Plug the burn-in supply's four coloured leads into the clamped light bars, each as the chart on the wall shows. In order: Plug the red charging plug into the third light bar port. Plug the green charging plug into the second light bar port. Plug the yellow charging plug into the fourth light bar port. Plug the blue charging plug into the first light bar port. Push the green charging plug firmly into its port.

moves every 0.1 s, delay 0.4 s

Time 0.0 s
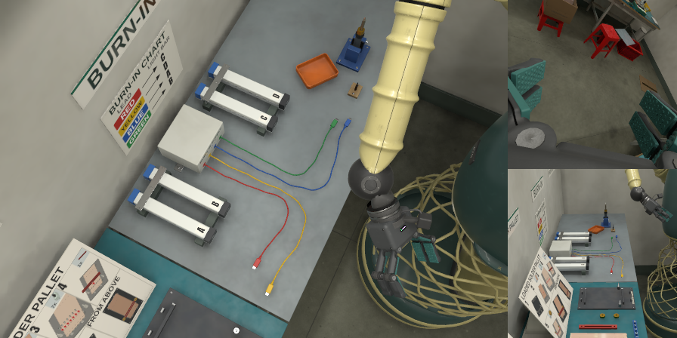C570 R578751280541550424427468440112e585649414

hold
R500502500
R500508500e500508500
R500515500e501515500
R500520500e500521500
R500524500e497524500
R500525500e497523500
R500522500e499521500
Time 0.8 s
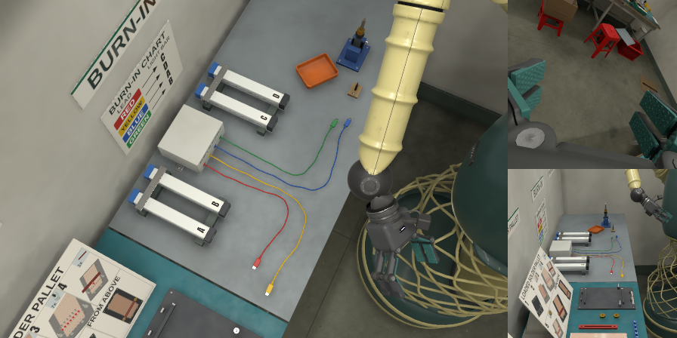C570 R578754280541550424427468439112e585650414

R500519500e501519500
R501520500e500520500
R500519500e500520500
R500519500e500519500
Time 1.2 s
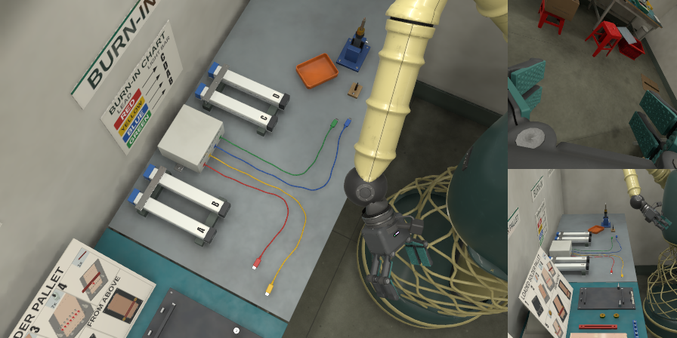C570 R578764280541550424427468440112e584660414

R500518500e501518500
R500519500e501519500
R500517500e502518500
R500511500e504513500
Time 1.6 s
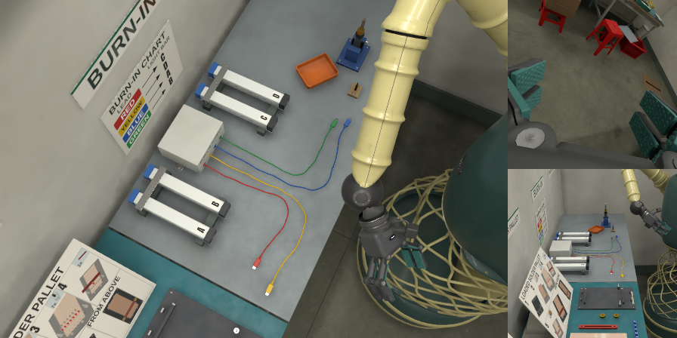C570 R578773280541550424427468440112e584669414

hold
hold
R500500499
hold
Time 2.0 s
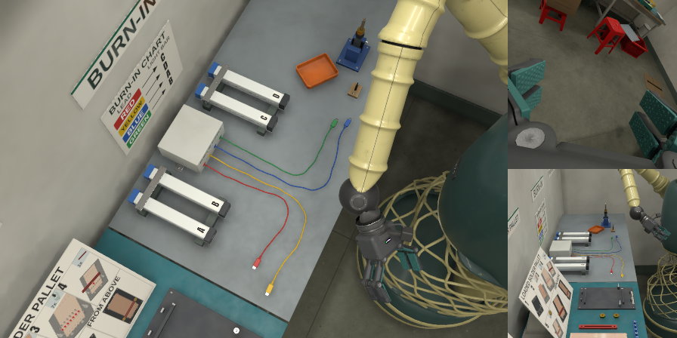C570 R578780280541550424427468440112e584677414

hold
R494502503500504499488
R486503506501509498476
R477505510501513496500
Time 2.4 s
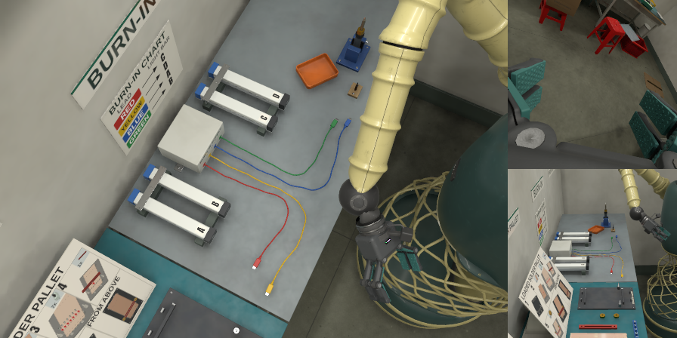C570 R578781280541550424427468440112e585678414

R470506511501516495482
R462508514501517495500
R458510517501517496500
R457510517501517496500
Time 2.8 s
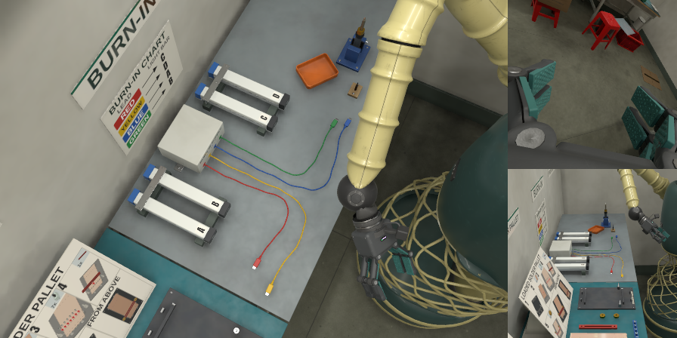C570 R574782281535550421421471446089e585679416

R457510517502518495500
R456510516502518495500
R456511516501518496500
R457512517501518496500
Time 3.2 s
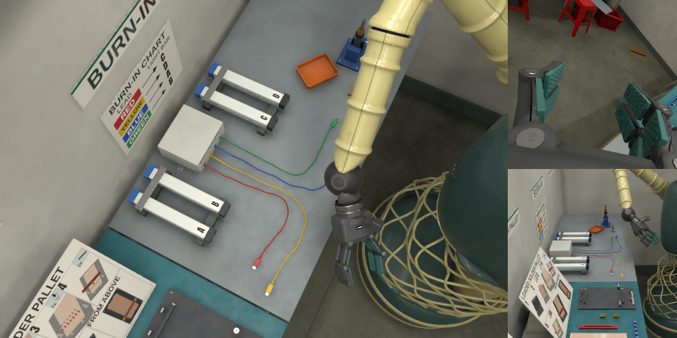C570 R559785287520549415409477465078e584683425

R457512517502518495500
R457513515502517495500
R457514515501518496500
R457516515501518496500
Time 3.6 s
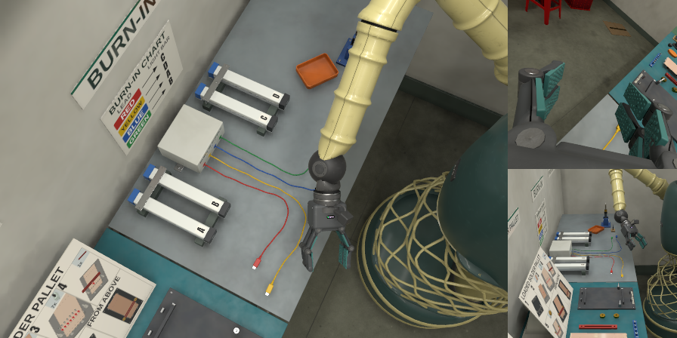C570 R537790295498550413401486493078e582689431

R458517515502518496500
R465519509502518496500
R472519506501517496500
R481516504501514496500
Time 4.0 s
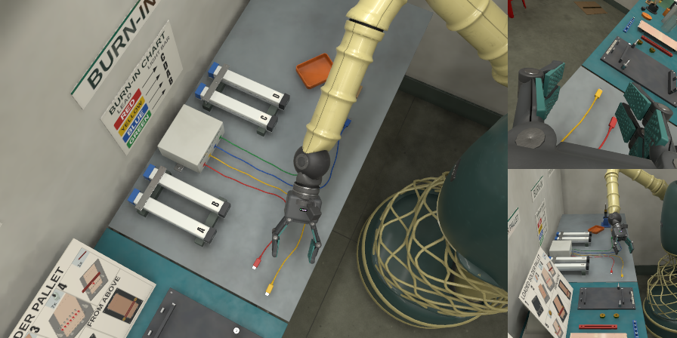C570 R521796301482552417402492516078e579696435

R489511501501510498500
R496505498501506500500
R499502499
hold
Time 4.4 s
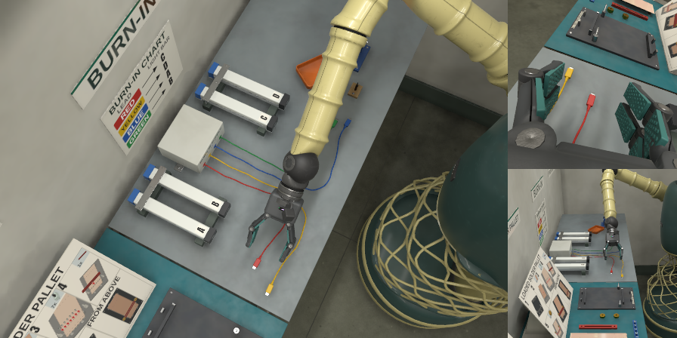C570 R504805306464556426410499543078e572710442

hold
hold
hold
R496510493500500500460
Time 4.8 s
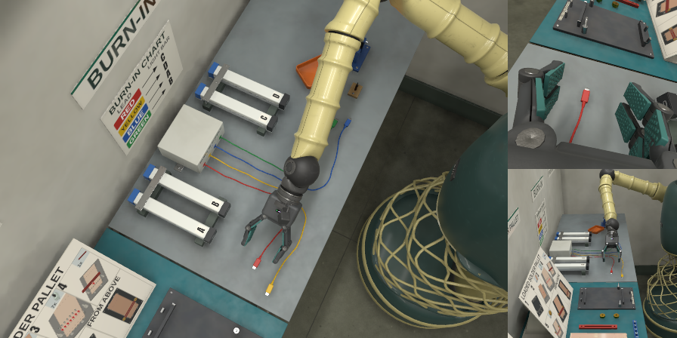C570 R502807306459558429413500550078e569721446

R492520486500501499460
R491525485500501499460
R493523488499500500465
R497516494
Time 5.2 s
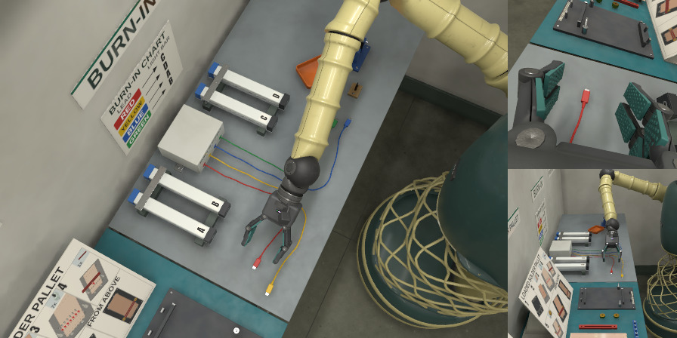C570 R502807306459557429413499550078e569722447

R499508498
R500503499
R500501499500500500475
hold
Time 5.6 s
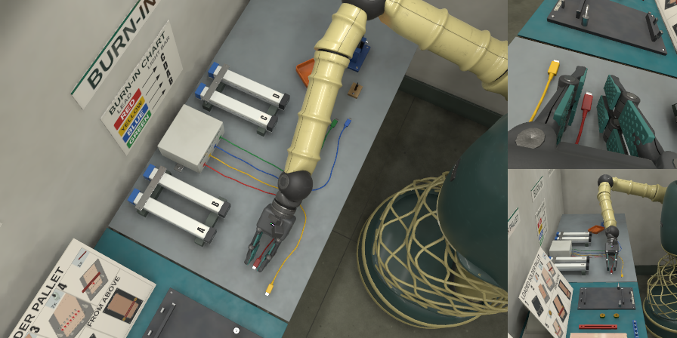C570 R499818300459557429414501550025e564733443

R501501499500500500500
hold
R501500499
R500496499
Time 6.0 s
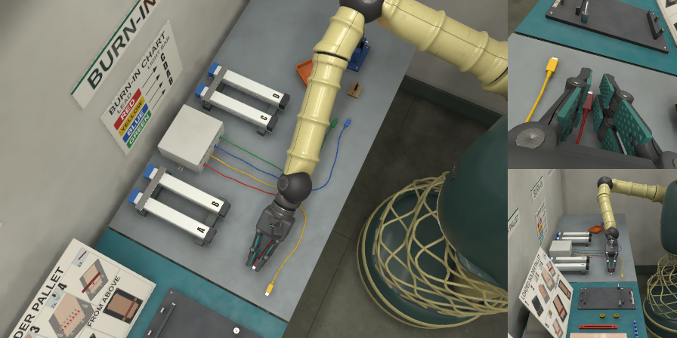C570 R498819300459557429414500550014e563736443

R500490499
R500484500
R501481500
R501488500
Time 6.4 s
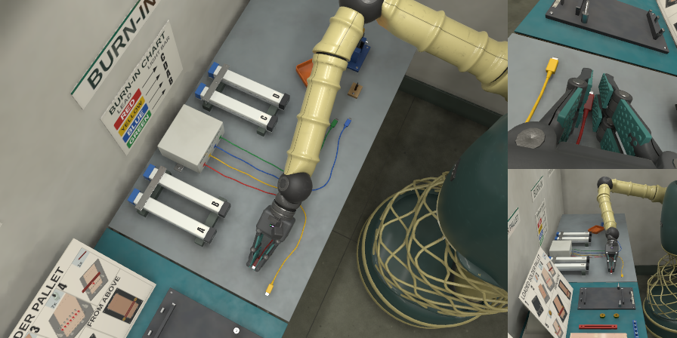C570 R498819300459557429414500551012e563737443

R500496500
hold
hold
R502496505500504500500
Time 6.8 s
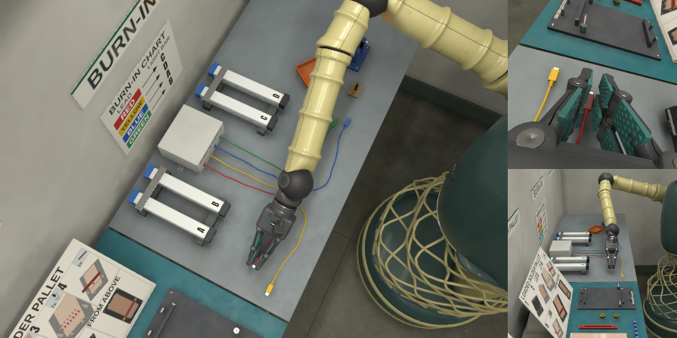C570 R498812300459557429414500550012e564729442

R504492512500509500500
R507489521500514500500
R509487528500517500500
R511486534500518501500
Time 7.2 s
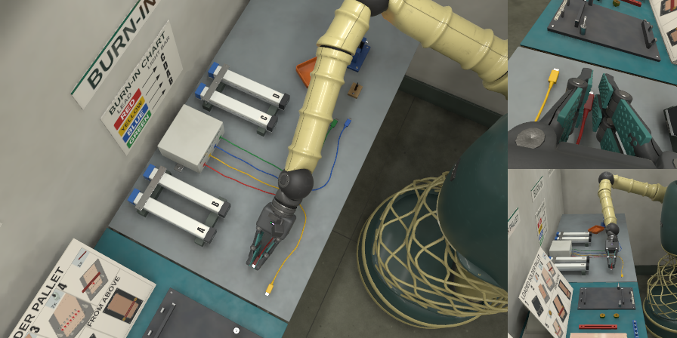C570 R498812300458557429414500551012e565728441

R513487540500518500500
R514490542500518500500
R514491542500518500500
R514494543500518500500
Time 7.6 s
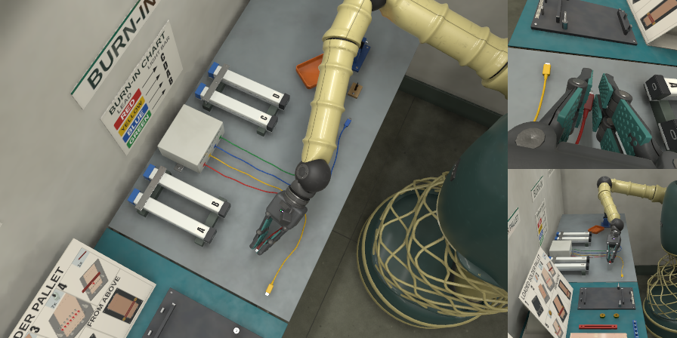C570 R501807308446558439425500566012e568739454

R515495544501518500500
R515497543501518500500
R515499543500518500500
R515500543500519499500
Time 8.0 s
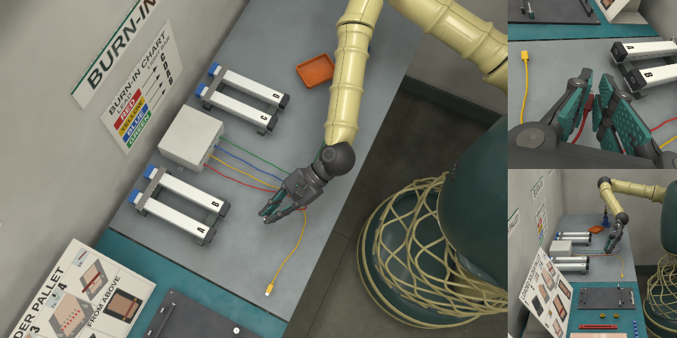C570 R508802329430557457448501586012e575743467

R515500544501519499500
R514501544501518500500e514501515
R513502545501518500500e514503514
R512504545501519499500
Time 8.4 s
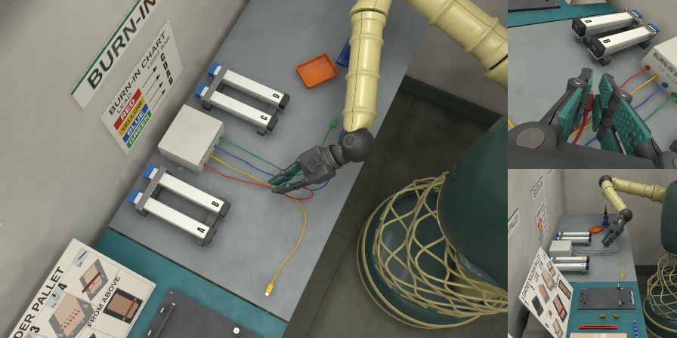C570 R514801349421557477473501596012e582743476

R511505544501519499500
R507506541501519500500
R504508537500519500500
R499510529500519500500
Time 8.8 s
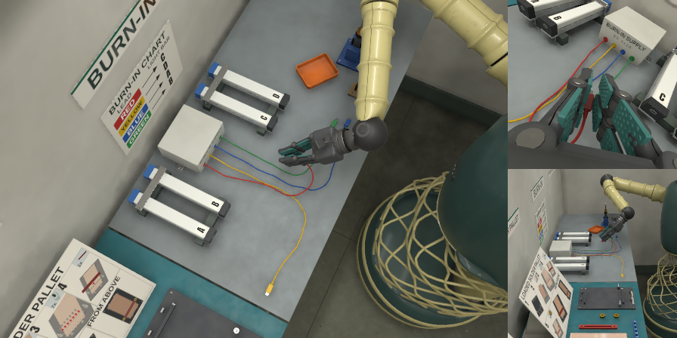C570 R520801366418557497496501600012e589744484

R496511521501518499500
R495510513501515499500
R495507507501510500500
R497503502501505500500
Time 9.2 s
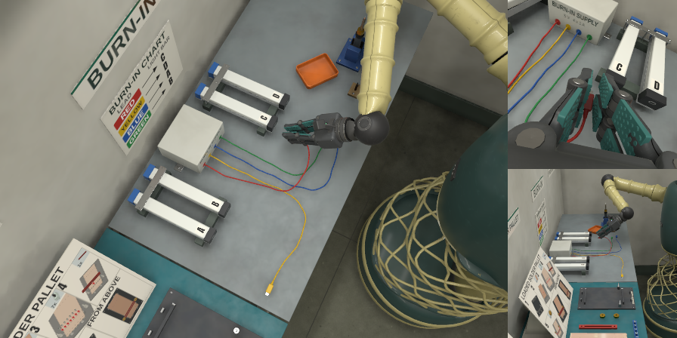C570 R523804386421557522528501596012e594745488

R499501500500502500500
hold
R500500500
R499500501
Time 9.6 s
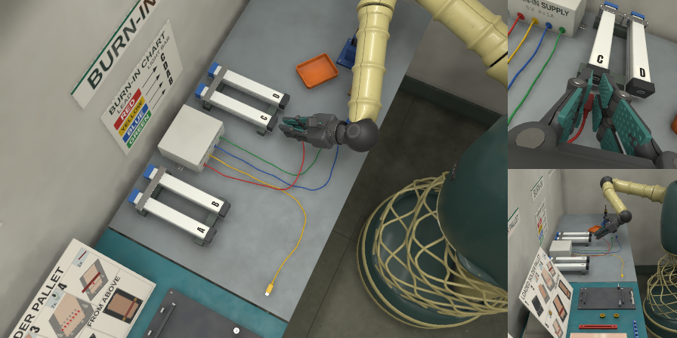C570 R521808391427557537545500589012e589748485

R494501505
R490501509
R490501508
R493500504
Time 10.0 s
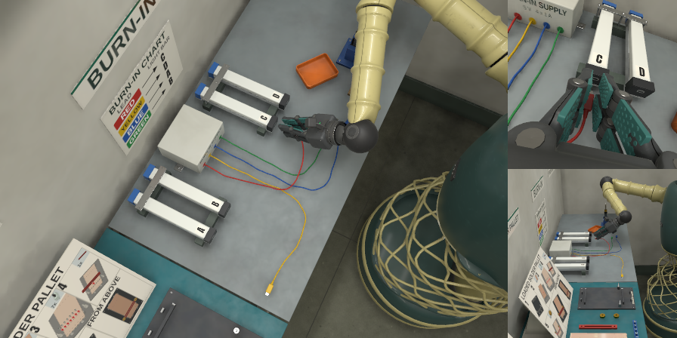C570 R521808391427557538546500589012e589748484

R495500502
R497499501
R498500501
R497500501
